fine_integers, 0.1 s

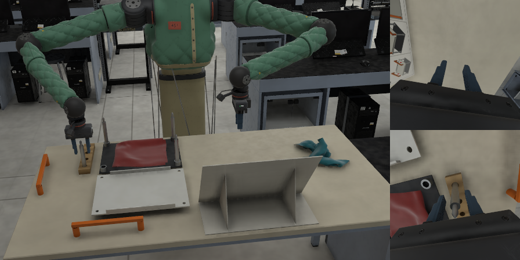R 642 -506 102, 0 0 -100, 0 -100 0, 44. L 734 173 227, 0 0 -100, -100 5 0, 38. Base. Camera 2310 -170 1029, -88 9 -46, 11 99 -2
64238,-50585,10198,-31368,-42,-45,4437,73365,17321,22739,-21646,22729,-24,3762,0,0,0

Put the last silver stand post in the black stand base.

64298,-50534,10211,-31401,-44,-146,437,73385,17310,22726,-21646,22731,-18,3762,1,-1,2
